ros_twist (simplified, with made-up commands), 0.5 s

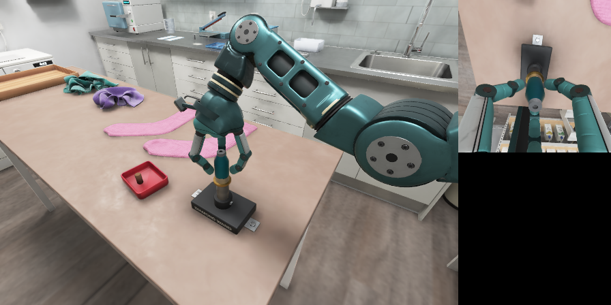R 644 -85 153, -1 -1 -100, -48 -87 1, 40, tips 0 -28 152, 24 14 152, -24 14 152. Base. Camera 436 227 460, 42 -69 -60, -86 -51 -2

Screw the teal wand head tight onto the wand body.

twist: {linear: {x: 0.002, y: 0.000, z: -0.001}, angular: {x: 0.01, y: 0.00, z: 1.22}}
gripper: {position: 0.040}
thumb: {thumb_x: 0.000, thumb_y: 0.000, thumb_z: 0.000}
index: {index_x: 0.000, index_y: 0.000, index_z: 0.000}
middle: {middle_x: 0.000, middle_y: 0.000, middle_z: 0.000}
cmd_vel: {linear: {x: 0.000, y: 0.000}, angular: {z: 0.000}}
